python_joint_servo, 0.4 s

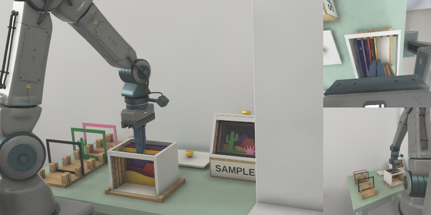R joints 34 9 13 128 -3 43 71, 394 -138 984, 0 0 -100, -100 0 0, 2. Torso joints 520. Base. Camera -742 -831 1420, 85 46 -23, 46 -88 -7
arm.servo_j([0.600, 0.162, 0.224, 2.241, -0.054, 0.746, 1.235])
arm.gripper.move(0.002)
torso.move(0.520)
base.move(0.000, 0.000, 0.000)

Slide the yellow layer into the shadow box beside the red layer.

arm.servo_j([0.599, 0.165, 0.224, 2.244, -0.055, 0.738, 1.235])
arm.gripper.move(0.017)
